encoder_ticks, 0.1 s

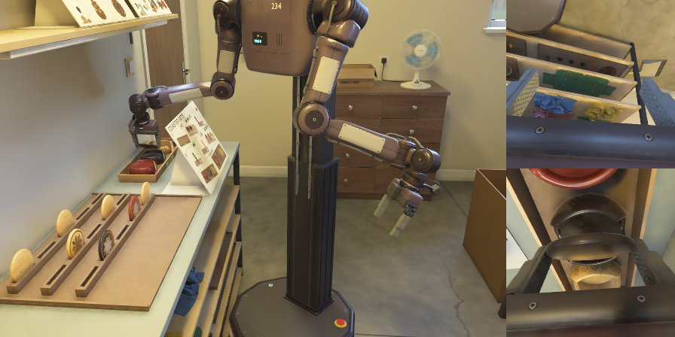R joints -14 20 52 75 -22 -81 -66, 181 -661 101, -26 -22 -94, 60 -80 2, 86. L joints 25 -7 137 94 -50 -103 -123, 86 411 70, 35 -29 -89, 64 77 0, 110. Torso joints 944. Base. Camera 1165 912 696, -67 -64 -37, -69 73 -2
1890,2277,2637,2900,1802,1125,1299,86,2337,1972,3604,3120,1482,873,646,110,944,0,0,2048

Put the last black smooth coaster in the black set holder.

1883,2289,2636,2885,1794,1130,1287,76,2336,1971,3603,3120,1483,873,647,110,944,0,0,2048
